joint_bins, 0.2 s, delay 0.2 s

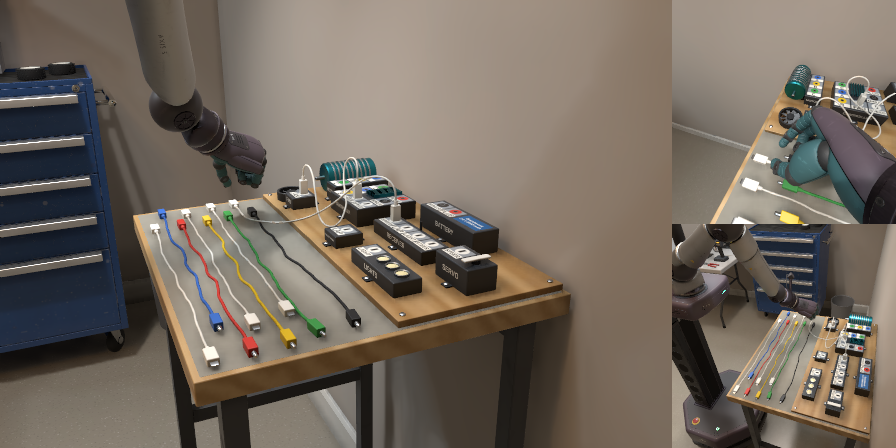R joints 15 60 35 114 -5 -29 10, 522 227 883, 0 58 -82, 100 0 0, 9, tips 15 29 124, 15 64 126, 6 44 74, -10 40 66, -21 39 60. Torso joints 751. Base. Camera 265 -842 1190, 36 87 -34, 92 -39 -2

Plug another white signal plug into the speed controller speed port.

128 128 128 128 128 128 128 24 128 128 128 128 128 128 128 128 128 128 128 128 128 128 128 128 128 128 128
